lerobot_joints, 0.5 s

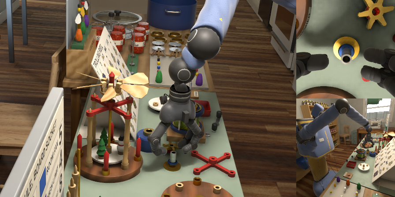R joints 122 -13 -118 86 -56 32 -25, 685 310 53, 1 0 -100, -81 -59 -1, 49, tips 0 -36 159, 15 35 161, -15 35 161. Torso joints 504. Base. Camera 643 1600 807, 9 -91 -41, -99 -13 7
{"j1.pos": 121.8, "j2.pos": -12.9, "j3.pos": -118.3, "j4.pos": 86.1, "j5.pos": -55.9, "j6.pos": 32.4, "j7.pos": -25.0, "grip.pos": 32, "thumb_x.pos": 0.0, "thumb_y.pos": -36.2, "thumb_z.pos": 158.9, "index_x.pos": 15.2, "index_y.pos": 35.0, "index_z.pos": 160.6, "middle_x.pos": -15.2, "middle_y.pos": 34.7, "middle_z.pos": 160.5, "t1.pos": 503.5, "forward.pos": 0.0, "left.pos": 0.0, "turn_left.pos": 0.0}

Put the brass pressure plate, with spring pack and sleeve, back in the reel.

{"j1.pos": 118.3, "j2.pos": -13.5, "j3.pos": -119.8, "j4.pos": 86.3, "j5.pos": -54.8, "j6.pos": 29.0, "j7.pos": -24.5, "grip.pos": 32, "thumb_x.pos": 0.0, "thumb_y.pos": -36.4, "thumb_z.pos": 159.0, "index_x.pos": 15.2, "index_y.pos": 35.1, "index_z.pos": 160.5, "middle_x.pos": -15.2, "middle_y.pos": 34.8, "middle_z.pos": 160.4, "t1.pos": 503.5, "forward.pos": 0.0, "left.pos": -0.1, "turn_left.pos": 0.0}
